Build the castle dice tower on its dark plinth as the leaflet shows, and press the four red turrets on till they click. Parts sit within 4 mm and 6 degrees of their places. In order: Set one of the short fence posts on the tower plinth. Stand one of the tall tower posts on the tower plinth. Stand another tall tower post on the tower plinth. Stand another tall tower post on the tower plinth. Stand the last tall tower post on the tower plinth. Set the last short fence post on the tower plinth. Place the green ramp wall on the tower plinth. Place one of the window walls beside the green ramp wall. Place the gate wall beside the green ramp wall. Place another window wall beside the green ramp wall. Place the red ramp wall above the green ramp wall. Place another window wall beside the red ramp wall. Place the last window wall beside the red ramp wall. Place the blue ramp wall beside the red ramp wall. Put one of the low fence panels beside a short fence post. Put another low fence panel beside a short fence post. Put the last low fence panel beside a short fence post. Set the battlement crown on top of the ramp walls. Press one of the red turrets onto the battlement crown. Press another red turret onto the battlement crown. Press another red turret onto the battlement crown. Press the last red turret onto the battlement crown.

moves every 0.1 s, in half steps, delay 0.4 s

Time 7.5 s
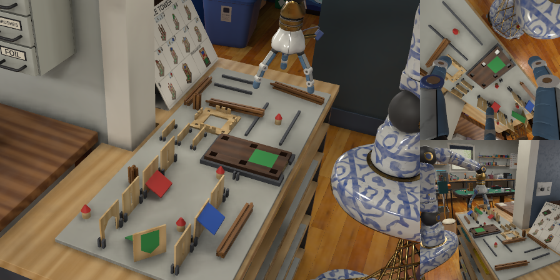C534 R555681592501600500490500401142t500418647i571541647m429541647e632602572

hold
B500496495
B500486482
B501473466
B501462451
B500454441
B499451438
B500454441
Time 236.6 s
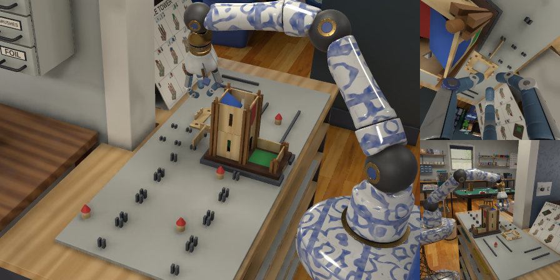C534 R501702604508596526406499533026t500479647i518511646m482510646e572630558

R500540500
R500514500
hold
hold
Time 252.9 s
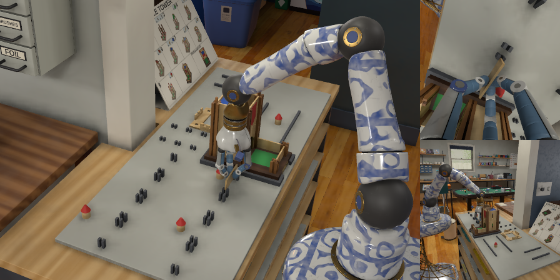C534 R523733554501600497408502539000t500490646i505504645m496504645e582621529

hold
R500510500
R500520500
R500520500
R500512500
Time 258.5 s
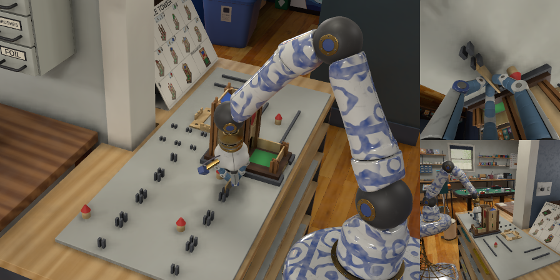C534 R525737553512595528487474596006t500490647i511506648m491505647e566615512

R500474500t500522485i470483476m526486477
R503460499t500521486i471483477m525486478
R501454498m525486479
R502466501
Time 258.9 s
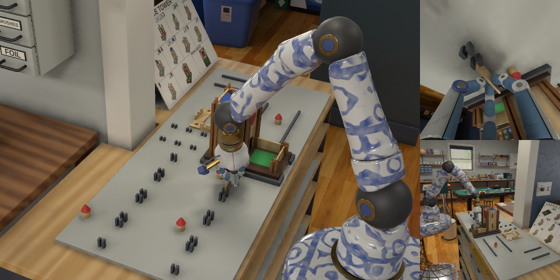C534 R525736553512595528487474596001t500492646i510505647m494503646e566615512

R500488500
hold
hold
R502474501496488499500e520492497
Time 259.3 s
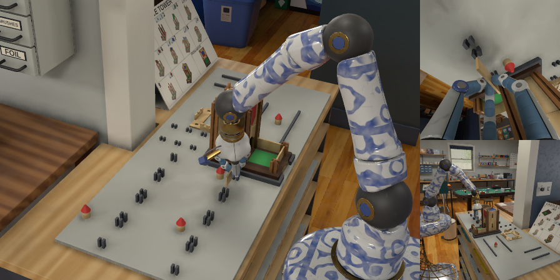C534 R525728553512595528487474596000t500493645i509505646m495502645e569612509

R503446503494474498500e540482484
R507418505492454499500
R508406507489438500500
R511404510489426500500
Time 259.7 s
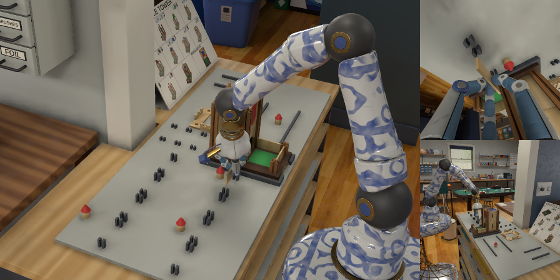C534 R525727553512595528486474596000t500493645i509505646m495502645e570612508

R516408514489422500500
R519414517493422502500
R522418521496420505500
R527422527498420506500
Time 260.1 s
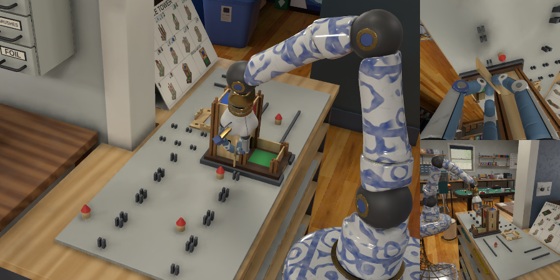C534 R526710554502597524452480586000t500493645i509505646m495502645e580607501

R533424533502420507500
R544432543504424508500
R553442553506430508500
R548476549506446506500
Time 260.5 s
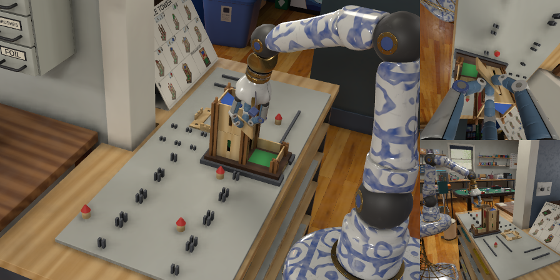C534 R529692557487598516414481547000t500493645i509505646m495502645e588603491

R536508536505464504500
R517516517503480503500
hold
hold
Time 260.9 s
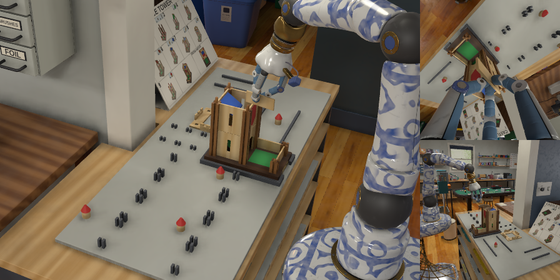C534 R538678567474596509404474498000t500493645i509505646m495502645e591603489

R500500500
hold
hold
hold
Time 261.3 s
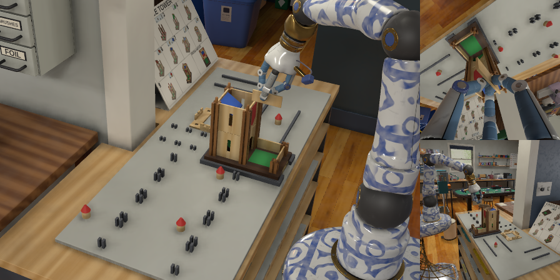C534 R541681570470595507405472485000t500493645i509505646m495502645e593603493

R497508501501500498500
R495514502499500497500
R497518501
R499520502
R500520500
R500518500
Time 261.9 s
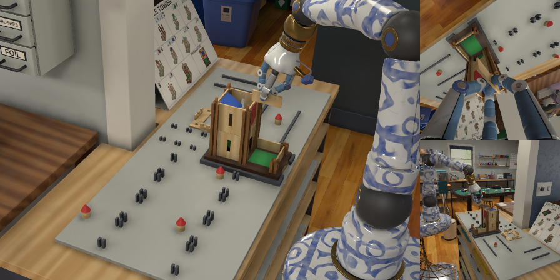C534 R541681570471595507405472486000t500493645i509505646m495502645e593603493

R500512500
hold
hold
hold
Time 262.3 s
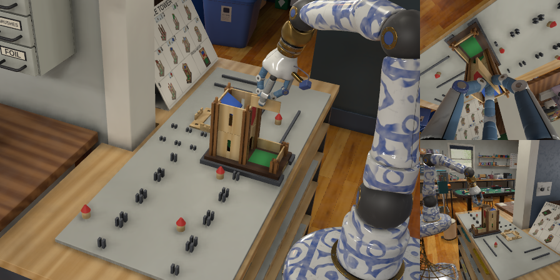C534 R541685570472596507405473486000t500493645i509505646m495502645e593604495

hold
R501502498
R501504498500502500500
R501508498
R500512500
R500514500
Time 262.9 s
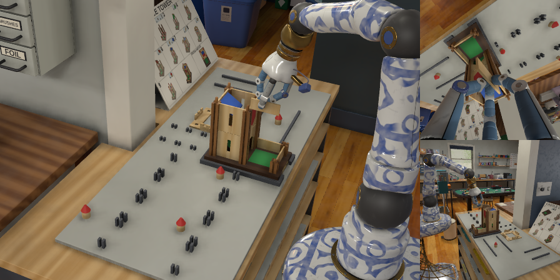C534 R541687570472596507405473486000t500493645i509505646m495502645e593604495

R500514500
R500512500
R500510500
hold
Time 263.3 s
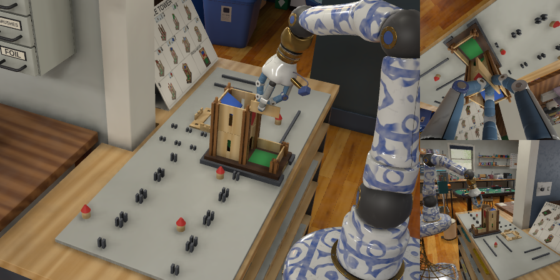C534 R541689570472596507405473487000t500493645i509505646m495502645e593604496

hold
hold
R500522500
R500544500501500503500e510506520
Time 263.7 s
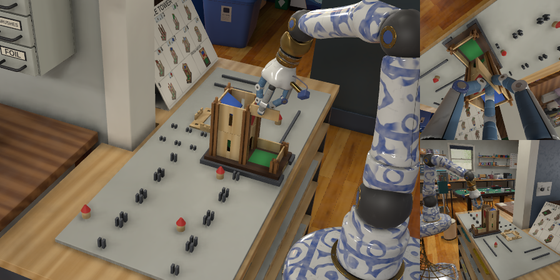C534 R541692570472596507405473487000t500493645i509505646m495502645e593604497

R501556503503500510500
R504558501505500515500
R505558498508500518500
R505558498510500520500
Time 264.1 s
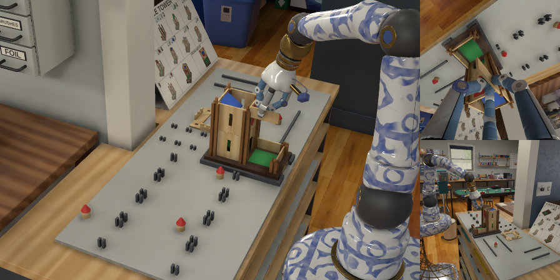C534 R541695570472596507405473486000t500493645i509505646m495502645e593604497

R506558500508500518500
R504554499505500515500
R503544499504500508500
R502530501
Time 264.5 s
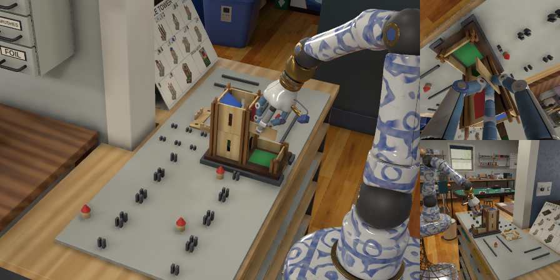C534 R541707570461592511408463485000t500493645i509505646m495502645e596605501

R500514500
hold
hold
hold
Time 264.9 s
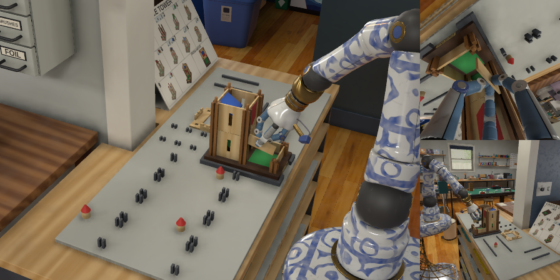C534 R542717570454587514412456484000t500493645i509505646m495502645e601608507

hold
R501500498500502500500
R501502498500504500500
R501506498
R501512498
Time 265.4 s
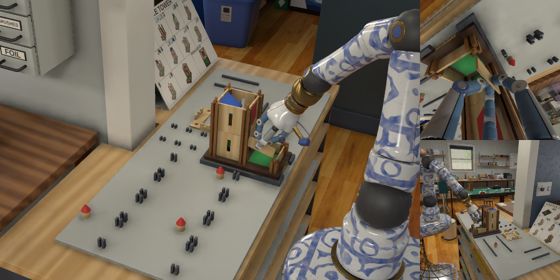C534 R542718569454588514412456483000t500493645i509505646m495502645e601608508

R500514500
R497512501501500498500
R496510501498500493500
R495508502495500485500
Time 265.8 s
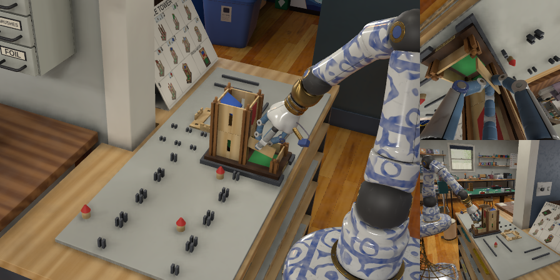C534 R542719569454588515411456485000t500493645i509505646m495502645e601608508

R493510502492500480500
R492510504492500480500
R495512502492500482500
R495510502493502485500
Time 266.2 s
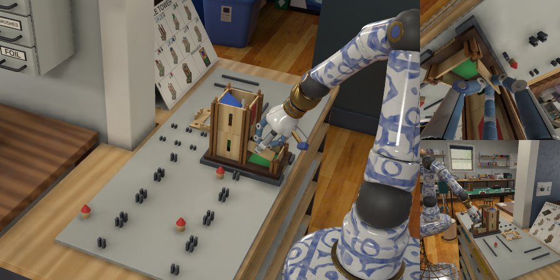C534 R542722569456588515411458485000t500493645i509505646m495502645e600609510

hold
R497502501
hold
hold
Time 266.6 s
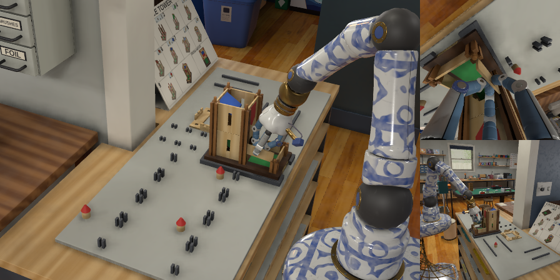C534 R541724570468594509406469487000t500493645i509505646m495502645e593610512

R500500500
R500504500
R500518500
R499534502
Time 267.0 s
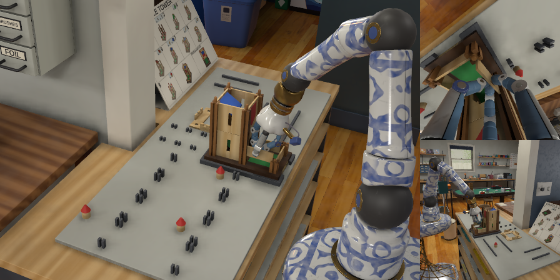C534 R541725570472596508405473488000t500493645i509505646m495502645e591610513

R499532502
R498522499
R497512501
hold
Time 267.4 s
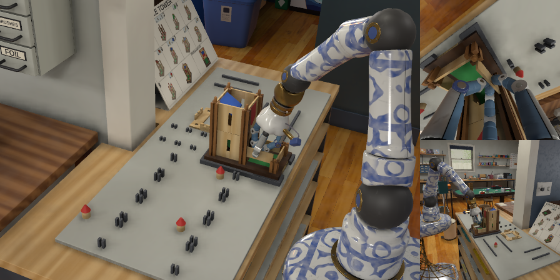C534 R541726570472596508405473488000t500493645i509505646m495502645e591611514

hold
R500500500t500520487i471484478
Rt500514491i478488484m518491486
Rt500501498i492496495m503499496
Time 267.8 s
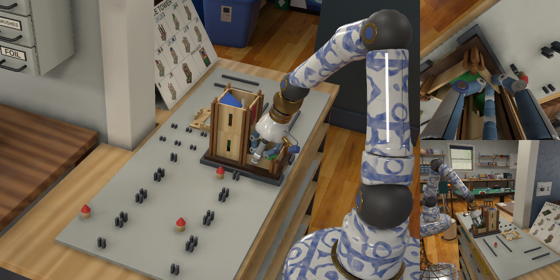C534 R541731570472596508405473488000t500493645i509505646m495502645e590613518

Rt500492501i503502500m493505501
R499500502t500491501i504503500m492506501
Rt500491502i504503500m493505502
Rt500495501i503503500
Rt500499500i501501500
Rt500501500
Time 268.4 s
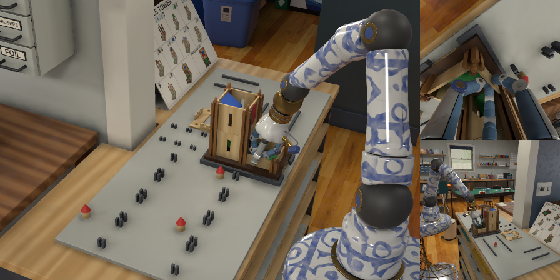C534 R541731570472596508405473488003t500491645i511505646m493503644e591613518

R501494498t500498500i503501500m496502500
R508470496t500496500i504502500m495503500
R515442495501498498500
R518414492501496498500
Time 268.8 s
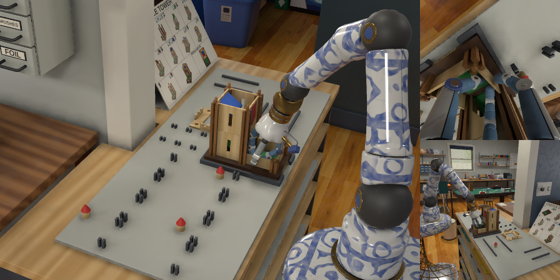C534 R541731570472596508405473488017t500483647i514509646m487508646e591613518

R519396488501494496500
R522388487501490496500
R523386489502488494500
R520386505502488494500
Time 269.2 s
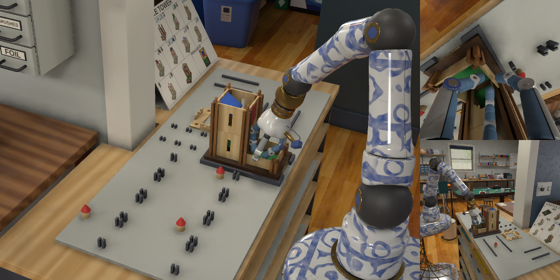C534 R542725569472596508405473488024t500480647i517510646m483510646e592610513

R513390522502488494500
R503404550500486494500
R489424577502486494500
R476456598502486494500
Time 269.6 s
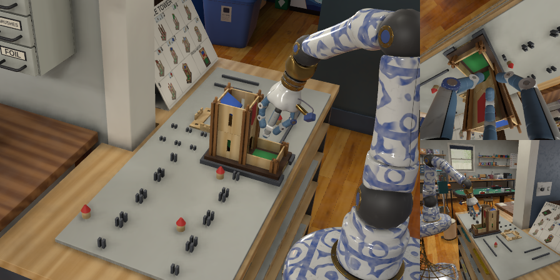C534 R547702567474596508405476481026t500479647i518510646m482510646e592604496

R466484607502486494500
R459512609502484494500
R458534606504484495500
R458550600504486495500
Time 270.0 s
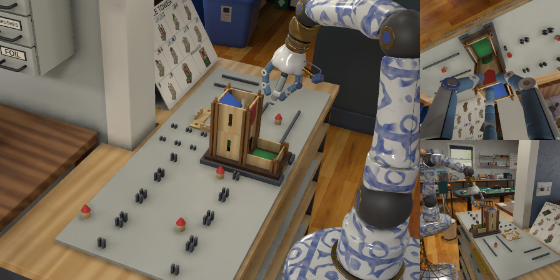C534 R548682576477597507406480472026t500479647i518510646m482511646e592604498

R460564594504486495500
R463578586504486495500
R467588575504486495500
R471598564504488495500
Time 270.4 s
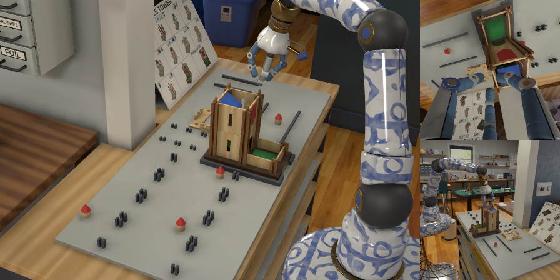C534 R540683598481598506409484461026t500479647i518510646m482511646e589615522

R475606553504488495500
R479612541503488497500
R485612531503490497500
R491598518503494497500
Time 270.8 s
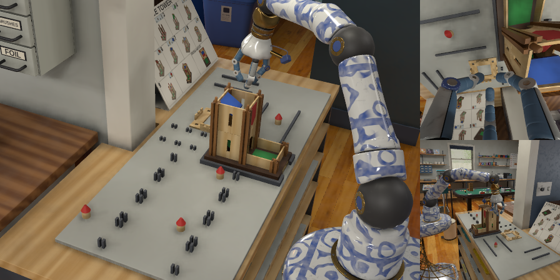C534 R532698616484599505413488452026t500479647i518510646m482511646e580633540

R497576509503496499500
R499542502
hold
hold
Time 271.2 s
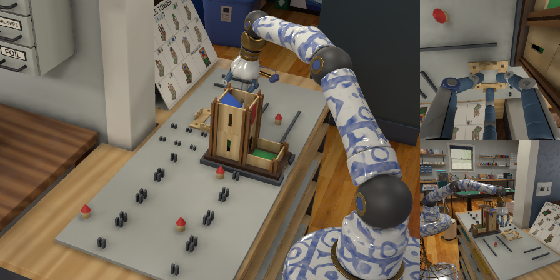C534 R528720624486599504417491444026t500479647i518510646m482511646e574650549

hold
hold
R498522499501498498500
R496544499
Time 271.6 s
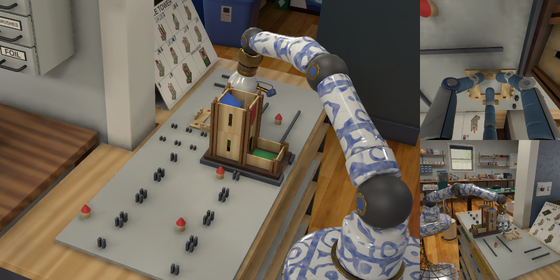C534 R528730625487599505418492443026t500479647i518510646m482511646e573654551

R496550501501498498500
R500540500
R500522500
R500508500
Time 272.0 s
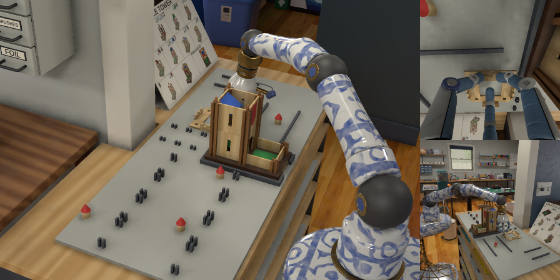C534 R528733625488599505419493442026t500479647i518510646m482511646e573654551

Rm500500501
hold
Rt500503500i498499500m500500501
R500504500t500505500i496498500m503498501
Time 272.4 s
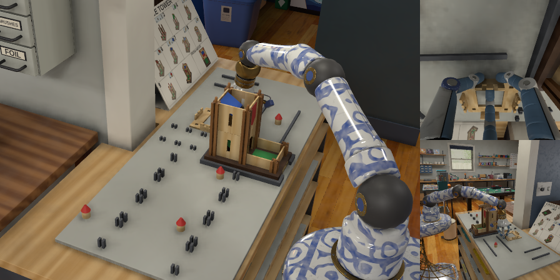C534 R527740625488599506419493442026t500479647i518510646m482510646e572657552

Rt500505500
Rt500505500i496498500
R500506500t500506500i496498500m504498500
Ri495497500
Rt500507499i495497500m505497500
Rt500508499i494497500
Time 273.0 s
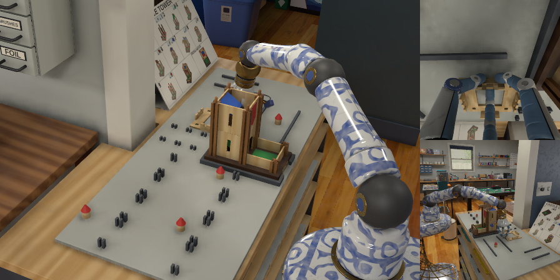C534 R527740625488599506419493442020t500483647i516509647m484509646e572657552

Rt500508498i494497499
Rt500509498i493497499m506495499
Rt500509498i492497499m507495499
hold
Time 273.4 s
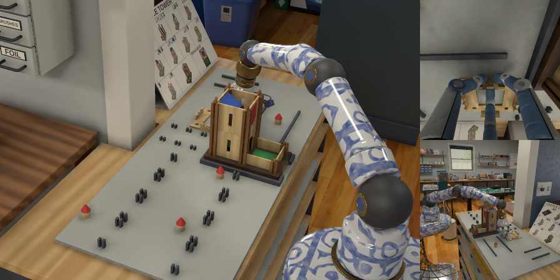C534 R527740625487599506419493442016t500485648i513507647m484510647e572657552

R496508499m507495499
R494498498m506496499
R496482499t500510495i490496495m506496497
R496464499t500519489i479489485m519489487
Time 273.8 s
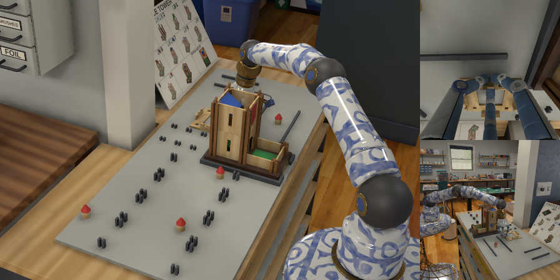C534 R528739625487599506419493442010t500488649i510503648m486509648e572657552

R501452498t500522486i473485479m526485480
R500466500m525485481
R500486500t500522486i473485478m526485480
Rt500524484i470483474m528483477
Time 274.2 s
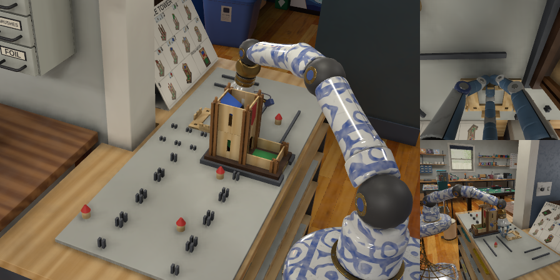C534 R527738625488599506419493442003t500492648i507503648m489507648e572656552

Rt500526482i468482471m531482474
R500494500t500527481i467481469m532481473
R500468500
R501434498
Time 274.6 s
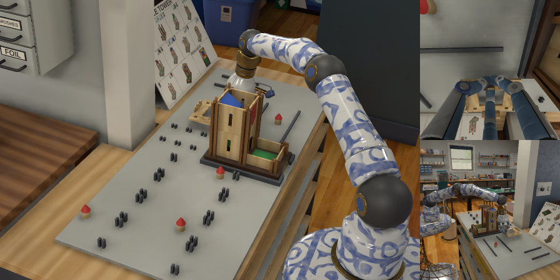C534 R527732625488599505419494442000t500494647i506503648m490507647e572654551

R502404494499500502500
R503386492
R503378491499500502500
R505376487
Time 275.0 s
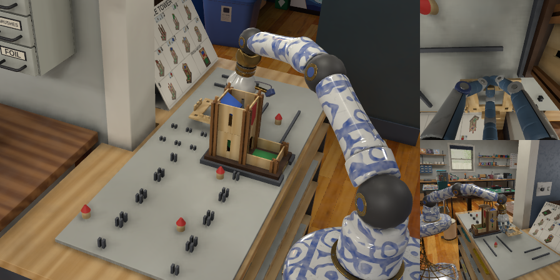C534 R527729625488599505419494442000t500494647i506503647m490507647e572653551

R507378481499500502500
R509382474499500502500
R511384464499500502500
R515388452499500502500
